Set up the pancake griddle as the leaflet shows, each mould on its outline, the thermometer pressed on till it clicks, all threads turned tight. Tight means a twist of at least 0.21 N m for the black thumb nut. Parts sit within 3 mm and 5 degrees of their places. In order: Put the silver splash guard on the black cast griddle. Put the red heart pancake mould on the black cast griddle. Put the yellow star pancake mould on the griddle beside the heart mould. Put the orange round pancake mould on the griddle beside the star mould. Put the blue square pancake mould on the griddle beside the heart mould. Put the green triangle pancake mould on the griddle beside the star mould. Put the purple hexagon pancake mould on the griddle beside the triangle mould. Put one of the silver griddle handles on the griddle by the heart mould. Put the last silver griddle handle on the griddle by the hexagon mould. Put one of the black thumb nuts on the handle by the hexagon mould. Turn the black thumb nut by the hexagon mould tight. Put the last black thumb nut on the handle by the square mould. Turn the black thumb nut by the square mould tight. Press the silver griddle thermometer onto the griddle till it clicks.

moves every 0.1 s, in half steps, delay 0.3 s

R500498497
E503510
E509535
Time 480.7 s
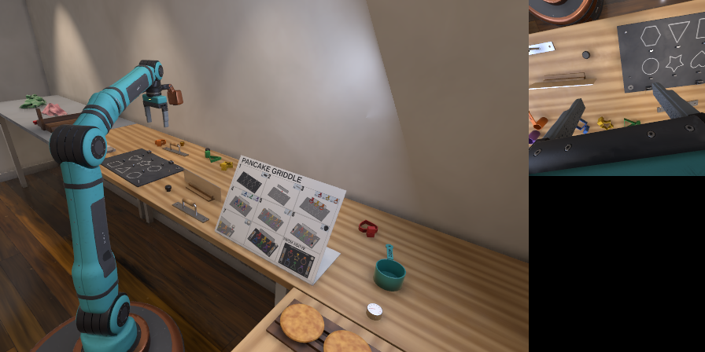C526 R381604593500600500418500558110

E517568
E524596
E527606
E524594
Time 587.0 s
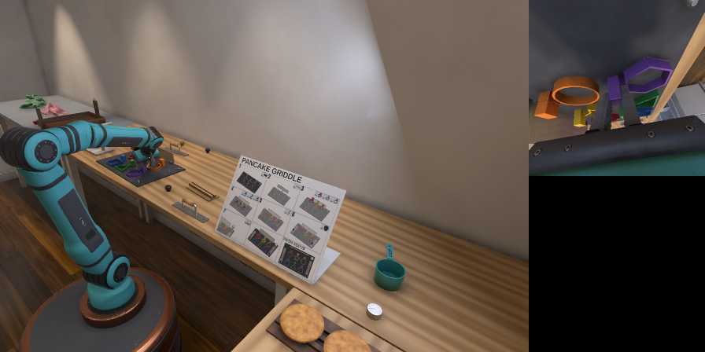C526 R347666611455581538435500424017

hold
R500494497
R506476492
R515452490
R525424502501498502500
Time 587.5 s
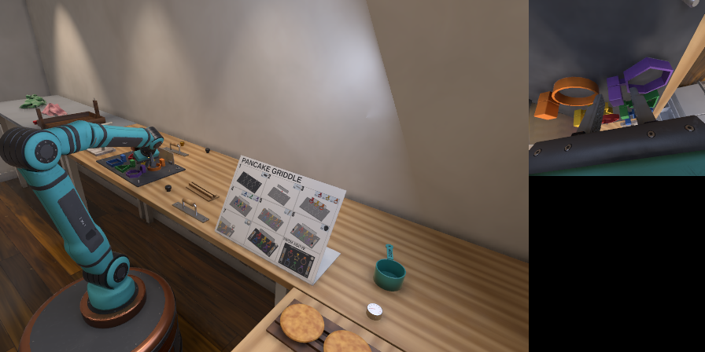C526 R347666611455581538435500424042

R532410522503498503500
R537410555504496505500
R537420581505496506500
R538432601505496506500
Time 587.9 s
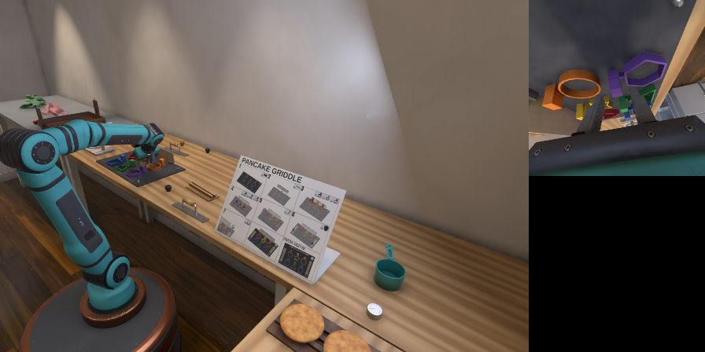C526 R350658610455581538435500424042

R539444613506496508500
R541458616506496508500
R543470620508496509500
R543484622507496509500
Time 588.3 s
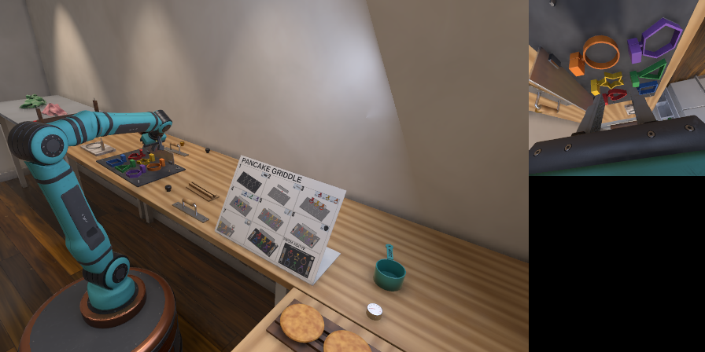C526 R357644624452578539437500423042

R544492623507496509500
R545498622509496508500
R547500623509496508500
R544502622509494508500
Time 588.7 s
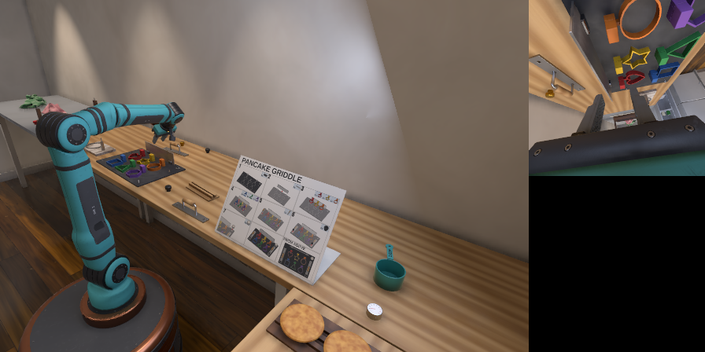C526 R364640644447574540439499421042

R544504619507494510500
R538510609507496510500
R530516594506498508500
R513522564
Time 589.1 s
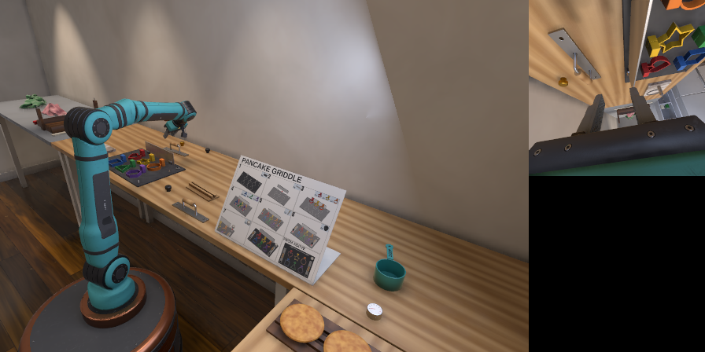C526 R372640666442570542441500419042

R499526537
R493520515503500500500
hold
hold
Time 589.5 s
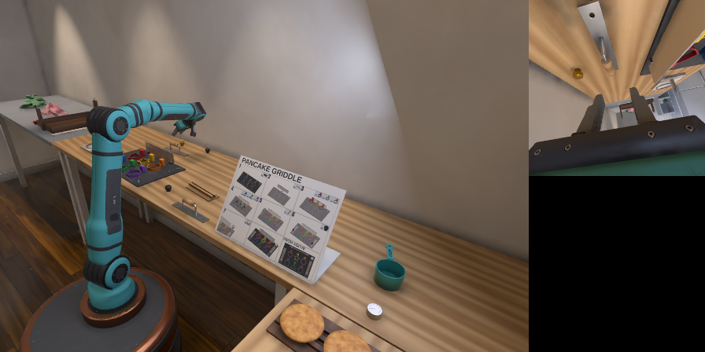C526 R376644681438566542443499418042

hold
hold
hold
hold
